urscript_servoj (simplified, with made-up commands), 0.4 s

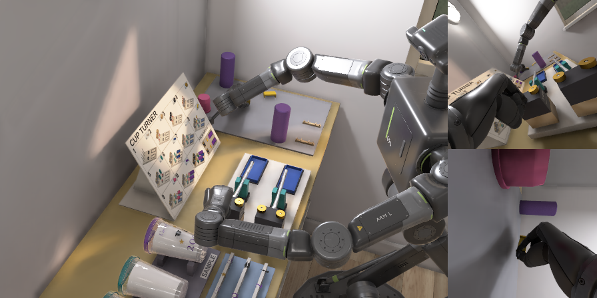R joints 79 43 -119 50 52 -98 75, 418 -609 836, -72 -37 -59, 33 -93 18, 0, tips 15 39 124, 16 54 125, 7 44 63, -10 43 56, -22 42 51. L joints 68 18 -64 43 132 -83 -91, 536 35 917, -16 -52 -84, 18 82 -55, 0, tips 21 -44 80, 17 -51 125, 6 -43 75, -10 -40 67, -22 -39 60. Torso joints 300. Base. Camera 669 1136 2029, -8 -77 -63, -100 6 6
right: servoj([1.3741, 0.7526, -2.0827, 0.8645, 0.9087, -1.7036, 1.3110])
right: rq_move(255)
right: set_thumb([0.015, 0.039, 0.124])
right: set_index([0.016, 0.054, 0.125])
right: set_middle([0.007, 0.044, 0.063])
right: set_ring([-0.010, 0.043, 0.056])
right: set_little([-0.022, 0.042, 0.051])
left: servoj([1.1881, 0.3176, -1.1196, 0.7423, 2.3121, -1.4419, -1.5834])
left: rq_move(255)
left: set_thumb([0.021, -0.044, 0.080])
left: set_index([0.017, -0.051, 0.125])
left: set_middle([0.006, -0.043, 0.075])
left: set_ring([-0.010, -0.040, 0.067])
left: set_little([-0.022, -0.039, 0.060])
set_torso([0.300])
set_base([0.000, 0.000, 0.0000])

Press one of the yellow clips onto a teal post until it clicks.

right: servoj([1.3636, 0.7452, -2.0802, 0.8512, 0.9091, -1.6952, 1.3123])
right: set_thumb([0.017, 0.046, 0.122])
right: set_index([0.017, 0.046, 0.123])
right: set_ring([-0.011, 0.043, 0.056])
right: set_little([-0.021, 0.041, 0.052])
left: servoj([1.1762, 0.3072, -1.1295, 0.7257, 2.2985, -1.4356, -1.5958])
left: set_index([0.016, -0.052, 0.125])
left: set_little([-0.023, -0.039, 0.061])
set_base([0.000, 0.000, 0.0001])
